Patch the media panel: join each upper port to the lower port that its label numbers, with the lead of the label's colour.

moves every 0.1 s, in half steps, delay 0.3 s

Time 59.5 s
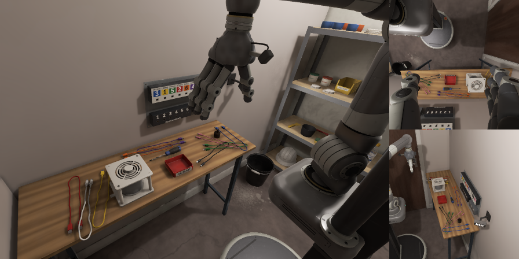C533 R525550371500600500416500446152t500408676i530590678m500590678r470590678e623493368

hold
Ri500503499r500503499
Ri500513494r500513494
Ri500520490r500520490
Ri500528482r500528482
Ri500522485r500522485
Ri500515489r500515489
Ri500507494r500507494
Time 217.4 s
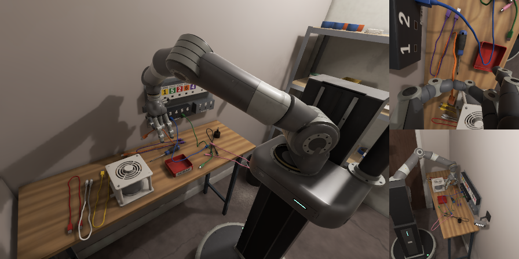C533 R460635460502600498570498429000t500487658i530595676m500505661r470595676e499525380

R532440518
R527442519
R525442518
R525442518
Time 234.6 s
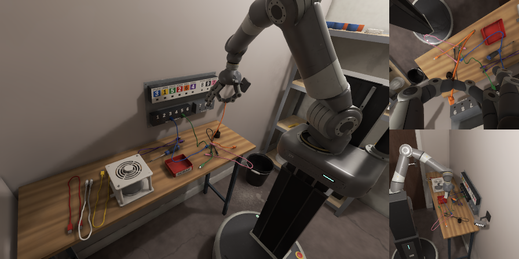C533 R547601481498600500400498495000t500487658i530594676m500505661r470595677e559489392

R490562498500538500500
R504560506500540500500
R514556509501538503500
R519554513501538503500
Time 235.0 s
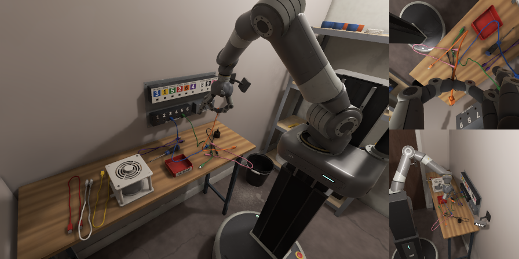C533 R539614477498600500402498519000t500487658i530594676m500505661r470595677e551497391

R523554517500540500500
R530554522500538500500
R541550528502536501500
R548544531500534500500
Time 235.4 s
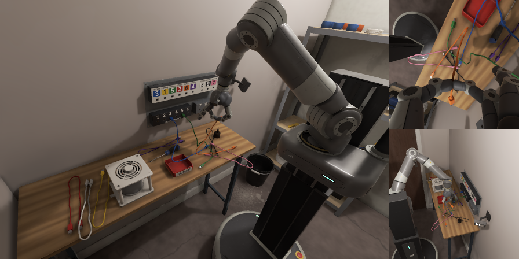C533 R541628479498600501412498548000t500487658i530594676m500505661r470595677e544505395

R551540534500532500500
R553540535502530501500
R553538535502530501500
R551538534500528500500
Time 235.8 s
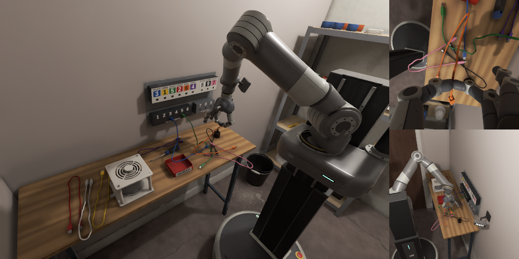C533 R550639485499600501430498571000t500487658i530594676m500505661r470595677e540512404

R548540533500524500500
R542540530502518501500
R538540525502514501500
R535542521500512500500
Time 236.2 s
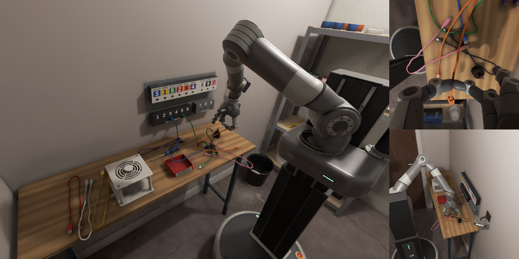C533 R562648492499600502448498585000t500487658i530594676m500505661r470595677e540518416

R528544521500510500500
R522544517502506501500
R517544511502504501500
R511544506
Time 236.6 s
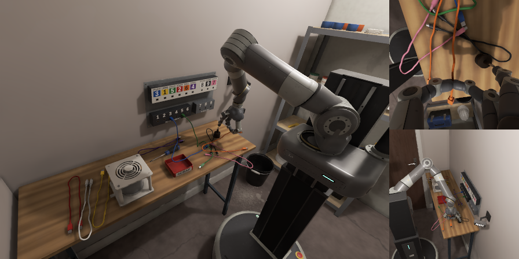C533 R570657498499600502459498591000t500487658i530594676m500505661r470595677e541525427

R503544503
R500544500
R501544498
R500540500
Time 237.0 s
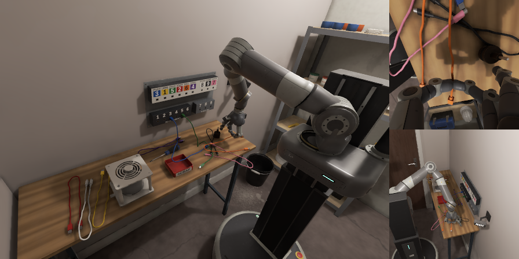C533 R574668501499600502462498593000t500487658i530594676m500505661r470595677e541533434

R500536500t500518488i500498501m500471477r500498500
R501522498500500500500t500515490i500494502m500475482r500495502
Rt500513492i500494502m500479485
Rt500515491i500496501m500476483r500496502
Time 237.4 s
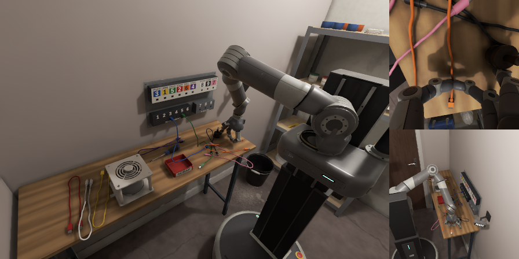C533 R574677501499600502462497593000t500487658i530595676m500505661r470595677e541539438

Rt500517489i500498501m500474480r500498501
Rt500519487i500500501m500471477
Rr500499500
Rt500516489i500502499m500475480r500502499
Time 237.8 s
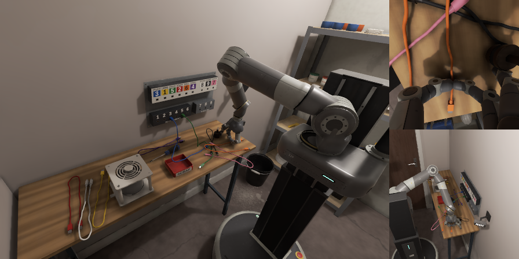C533 R574679502498600505463494593000t500487659i530594676m500505662r470595676e541540438

Rt500505494i500511494m500492490r500506497
Rt500493499i500524485m500510497r500517491
Rt500489500i500517490m500516499r500518489
Rt500488501i500517488m500517500r500515490
